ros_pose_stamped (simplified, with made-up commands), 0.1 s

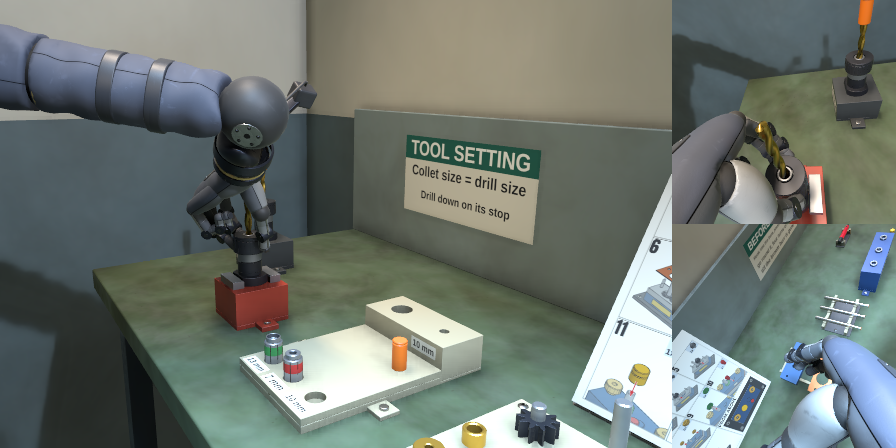R 470 -227 1219, 65 38 -66, 18 -92 -35, 96, tips 15 -12 123, 21 106 124, 4 106 125, -13 107 122, -28 104 102. L 488 523 968, 38 13 -91, 33 -94 0, 34, tips 15 -23 124, 23 -71 125, 6 -72 124, -10 -40 62, -21 -40 56. Camera 173 -138 1169, 55 80 -24, 83 -56 1
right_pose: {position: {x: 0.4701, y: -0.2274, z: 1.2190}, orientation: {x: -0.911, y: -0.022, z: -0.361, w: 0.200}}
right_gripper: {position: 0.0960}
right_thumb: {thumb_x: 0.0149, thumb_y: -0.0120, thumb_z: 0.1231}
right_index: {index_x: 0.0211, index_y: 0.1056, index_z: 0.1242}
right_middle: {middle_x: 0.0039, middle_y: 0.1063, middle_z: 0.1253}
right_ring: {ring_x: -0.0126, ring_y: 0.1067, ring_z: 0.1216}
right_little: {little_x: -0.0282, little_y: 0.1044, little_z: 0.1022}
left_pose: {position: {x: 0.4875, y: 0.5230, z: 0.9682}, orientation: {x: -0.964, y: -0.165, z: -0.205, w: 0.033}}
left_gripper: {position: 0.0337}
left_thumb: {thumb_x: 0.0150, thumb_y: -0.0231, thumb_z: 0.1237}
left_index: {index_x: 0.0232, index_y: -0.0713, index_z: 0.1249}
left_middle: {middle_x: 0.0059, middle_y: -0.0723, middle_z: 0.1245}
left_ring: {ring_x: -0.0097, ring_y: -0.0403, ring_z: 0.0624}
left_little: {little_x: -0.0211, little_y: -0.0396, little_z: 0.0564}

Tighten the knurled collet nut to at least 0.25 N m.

right_pose: {position: {x: 0.4706, y: -0.2267, z: 1.2188}, orientation: {x: -0.911, y: -0.023, z: -0.360, w: 0.200}}
left_pose: {position: {x: 0.4860, y: 0.5259, z: 0.9680}, orientation: {x: -0.979, y: -0.016, z: -0.203, w: 0.000}}
left_gripper: {position: 0.0188}
left_thumb: {thumb_x: 0.0182, thumb_y: -0.0566, thumb_z: 0.1118}
left_index: {index_x: 0.0219, index_y: -0.0530, index_z: 0.1198}
left_middle: {middle_x: 0.0060, middle_y: -0.0528, middle_z: 0.1184}
left_ring: {ring_x: -0.0097, ring_y: -0.0404, ring_z: 0.0597}
left_little: {little_x: -0.0201, little_y: -0.0401, little_z: 0.0548}
